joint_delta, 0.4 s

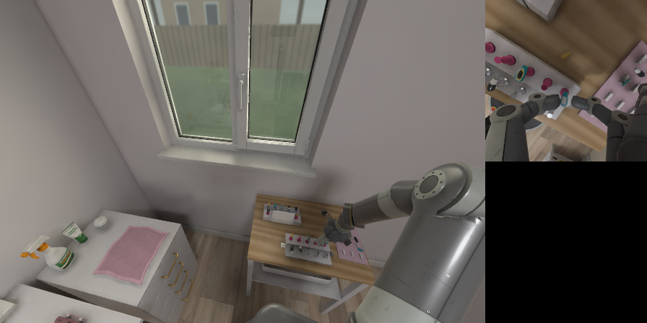R joints 23 38 14 119 -17 23 42, 542 -72 65, 10 6 -99, 64 -77 2, 17, tips 0 -22 158, 30 124 157, 0 19 160, -30 125 157. Torso joints 769. Base. Camera 21 187 891, 74 28 -62, 35 -94 0

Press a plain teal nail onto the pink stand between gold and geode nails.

R702527645567634345355500t500499500i500499501m500500500r500500500 B500500500
